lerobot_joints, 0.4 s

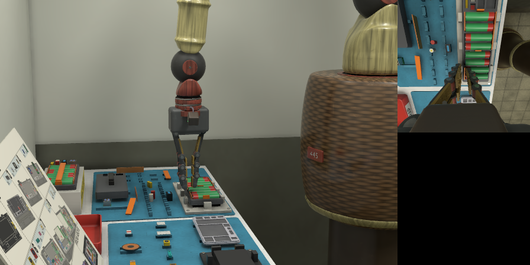R joints 20 46 11 117 -3 6 86, 461 -156 890, -1 0 -100, -98 22 1, 12. Torso joints 407. Base. Camera 1009 1130 1270, -40 -90 -18, -91 41 0
{"j1.pos": 19.9, "j2.pos": 46.5, "j3.pos": 11.2, "j4.pos": 116.8, "j5.pos": -3.0, "j6.pos": 5.6, "j7.pos": 85.7, "grip.pos": 9, "t1.pos": 407.5, "forward.pos": 0.0, "left.pos": 0.0, "turn_left.pos": 0.0}

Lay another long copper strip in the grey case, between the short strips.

{"j1.pos": 29.3, "j2.pos": 48.0, "j3.pos": 8.9, "j4.pos": 112.0, "j5.pos": -1.7, "j6.pos": 11.0, "j7.pos": 53.6, "grip.pos": 9, "t1.pos": 407.4, "forward.pos": 0.1, "left.pos": 0.1, "turn_left.pos": 0.0}
